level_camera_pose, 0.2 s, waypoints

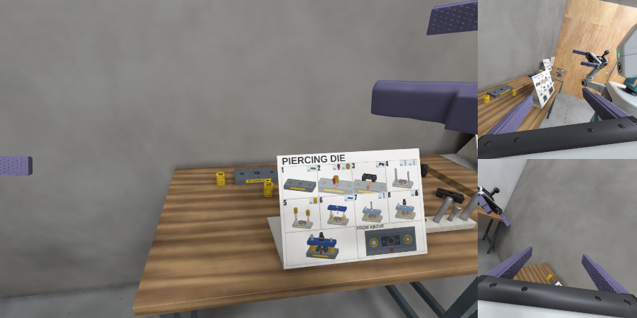R 156 3 196, -67 7 74, 65 -42 63, 128. L -264 106 174, 94 17 29, 33 -40 -85, 127. Base. Head 5 28. Camera 1398, 0 47 88, 100 0 0
R539501299433507574565458563128 L434527293594517529533460415127 B500500500 E500500

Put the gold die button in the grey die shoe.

L431529301592528529539452422093
